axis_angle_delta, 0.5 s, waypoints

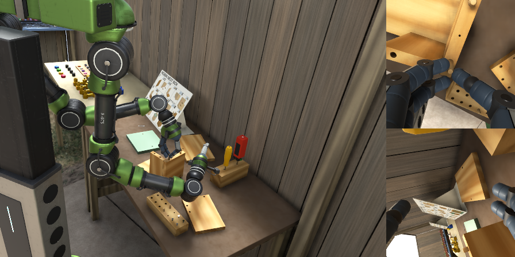R 429 -457 1013, 95 13 -29, -29 0 -96, 96, tips 0 -57 145, 12 56 146, -12 56 147. L 363 -316 1021, 1 1 -100, -11 -99 -1, 1, tips 0 10 145, 12 -10 147, -12 -7 146. Base. Camera -684 -748 1781, 83 27 -48, 36 -93 11

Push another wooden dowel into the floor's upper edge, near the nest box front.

right position: 0.0 0.0 0.0; rotation: 0.44 -0.90 0.01 0.1; gripper: 9.7; thumb: 0.0 -0.1 0.0; index: 0.0 0.1 0.0; middle: 0.0 0.1 0.0
left position: 0.0 0.0 -0.6; rotation: -0.71 0.41 0.57 0.9; gripper: 0.6; thumb: 0.0 0.3 0.0; index: 0.0 -0.2 0.0; middle: 0.0 -0.3 0.0
base: 0.0 0.0 0.1
